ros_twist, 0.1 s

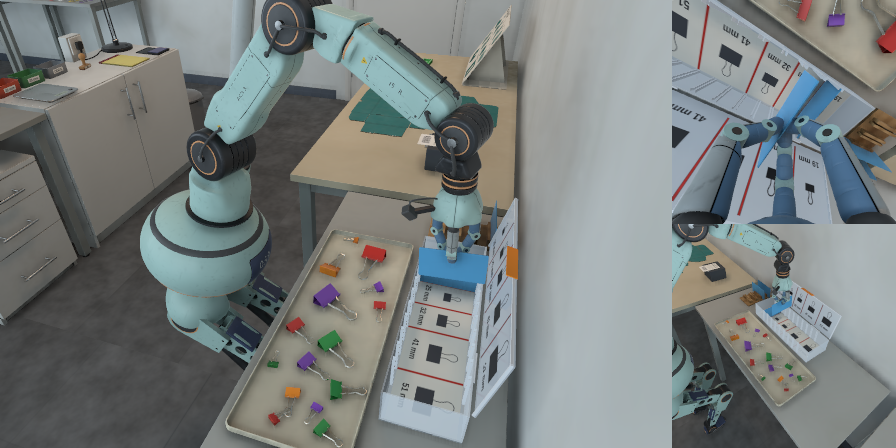R 501 -170 149, 7 1 -100, 8 100 1, 0, tips 0 -8 145, 5 4 145, -4 4 145. Base. Camera 443 -885 714, -19 79 -59, 97 23 0

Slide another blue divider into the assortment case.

twist: {linear: {x: -0.006, y: 0.006, z: -0.028}, angular: {x: -0.05, y: 0.03, z: 0.00}}
gripper: {position: 0.043}
thumb: {thumb_x: 0.000, thumb_y: 0.000, thumb_z: 0.000}
index: {index_x: 0.000, index_y: 0.000, index_z: 0.000}
middle: {middle_x: 0.000, middle_y: 0.000, middle_z: 0.000}
cmd_vel: {linear: {x: 0.000, y: 0.000}, angular: {z: 0.00}}
